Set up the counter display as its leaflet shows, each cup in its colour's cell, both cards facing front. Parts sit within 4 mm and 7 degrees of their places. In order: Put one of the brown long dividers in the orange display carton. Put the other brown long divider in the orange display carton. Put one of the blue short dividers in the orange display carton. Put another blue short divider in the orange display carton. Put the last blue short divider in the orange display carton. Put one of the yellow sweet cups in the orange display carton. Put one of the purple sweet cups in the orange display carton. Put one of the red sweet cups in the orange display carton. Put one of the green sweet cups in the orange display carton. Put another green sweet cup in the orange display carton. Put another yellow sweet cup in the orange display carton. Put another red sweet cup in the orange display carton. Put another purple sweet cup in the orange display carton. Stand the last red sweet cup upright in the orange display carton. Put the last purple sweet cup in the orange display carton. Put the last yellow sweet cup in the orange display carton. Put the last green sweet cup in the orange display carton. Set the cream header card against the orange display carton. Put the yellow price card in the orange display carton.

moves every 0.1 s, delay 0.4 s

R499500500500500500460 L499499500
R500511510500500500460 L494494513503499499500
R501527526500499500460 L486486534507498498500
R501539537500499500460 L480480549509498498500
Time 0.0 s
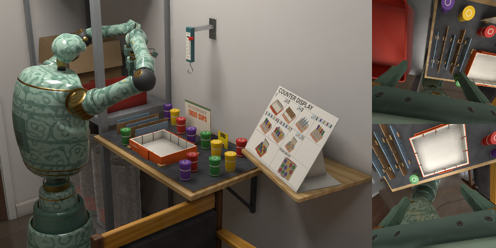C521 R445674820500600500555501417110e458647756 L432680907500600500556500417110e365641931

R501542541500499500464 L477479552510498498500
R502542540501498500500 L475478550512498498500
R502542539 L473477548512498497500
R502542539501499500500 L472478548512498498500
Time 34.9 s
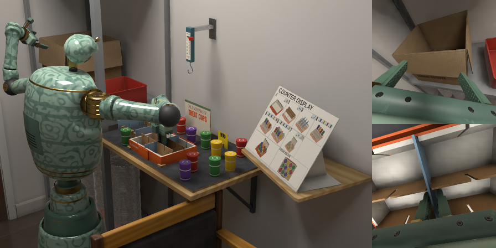C521 R471749821501600500560500420015e482683751 L300652969540540582563553443110e271701913

R487473522
R477487537
R471497546
R470501549
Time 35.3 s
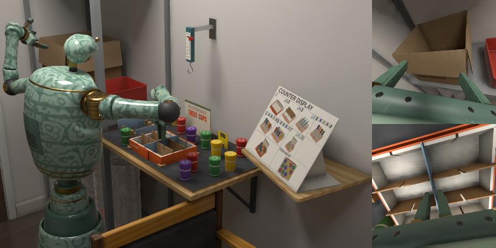C521 R470734822501600501560500420020e482677751 L300652969540540582563553444110e271701913

R469502550500500501500
R469503550
R469503550
R469503550
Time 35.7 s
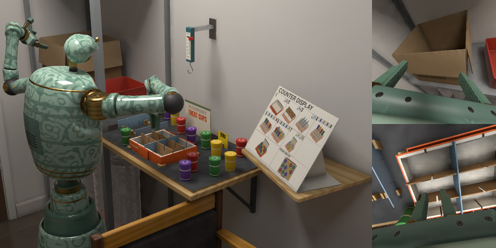C521 R460731840501600500560500420026e486675773 L300652969540540582563553443110e271701913

R470503550
R470503550e478506553
R470503550e474506551
R469503549e470505548
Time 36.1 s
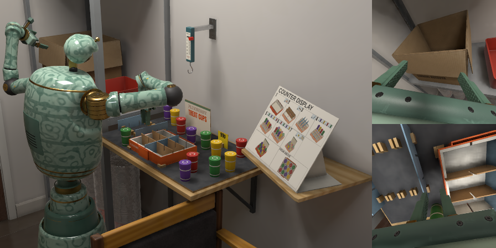C521 R447732861500600499560499420026e483675799 L300652969540540582563553444110e271701913

R469502549e466503546
R471502548e463502543
R479502536e471502530
R488501522e482502517
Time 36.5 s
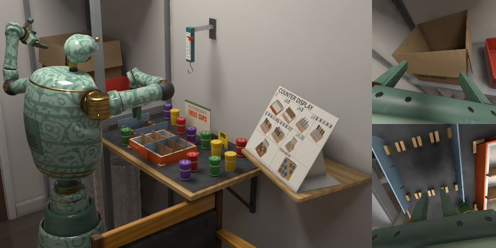C521 R434733882500600499560499420026e472677822 L300652969540540582563553443110e271701913

R496501509
R499501503
hold
hold
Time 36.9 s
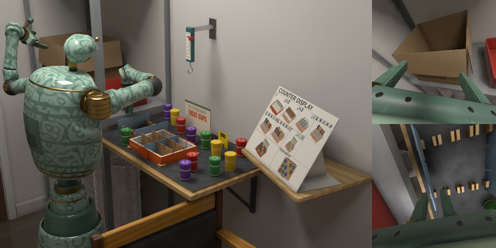C521 R425734898500600499560499420026e459677835 L299652969540540582563553443110e271701913

R507511504
R514522509
R514529510
R510529508
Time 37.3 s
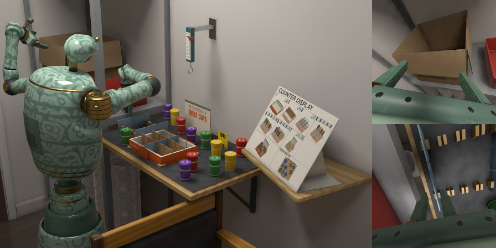C521 R425734899500600500560500420026e459678836 L300652969540540582563553443110e271701913

R507524505
R504516502
R502509501
R500504500
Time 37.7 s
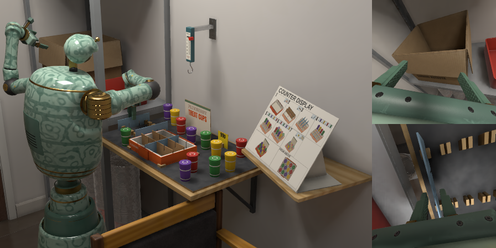C521 R430745902499600499560500420026e457684837 L300652969540540582563553443110e271701913

hold
hold
R500499500500500500474
hold
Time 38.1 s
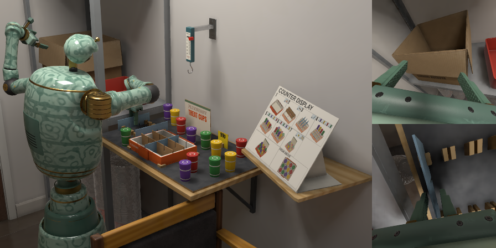C521 R431750903499600500560500420026e457687837 L300652969540540582563553443110e271701913

hold
hold
R500497500
R500484499
